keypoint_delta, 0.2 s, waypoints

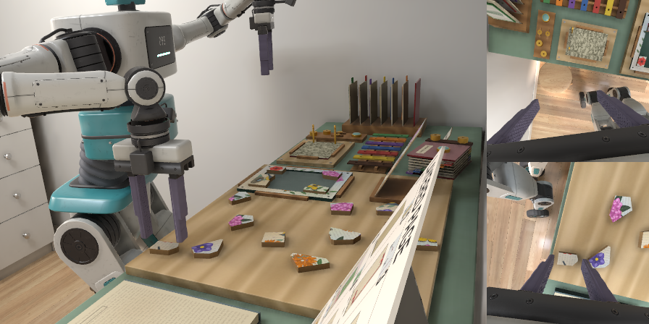R -167 348 737, 0 100 0, 94 0 -35, 60. L 64 149 1451, 0 100 0, -15 0 -99, 128. Base. Camera 1203, -2 30 96, 100 7 0

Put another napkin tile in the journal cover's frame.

R500505500500500500500500500 B500500500
